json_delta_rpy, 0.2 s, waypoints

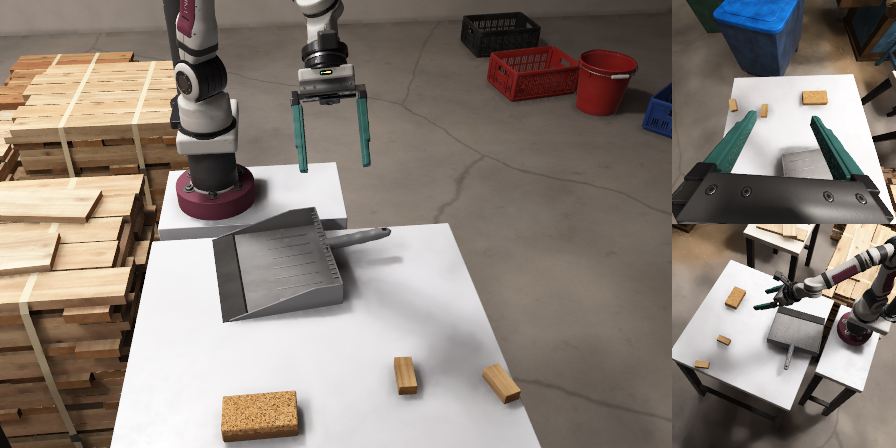R 222 -399 321, 2 -69 -72, -99 8 -10, 80. Camera 140 -1194 801, 8 80 -60, 99 -10 0

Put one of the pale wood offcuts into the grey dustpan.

{"arm": {"position": {"x": 41.4, "y": -23.0, "z": -32.1}, "rotation": {"roll": -0.5, "pitch": 1.5, "yaw": 6.5}}}
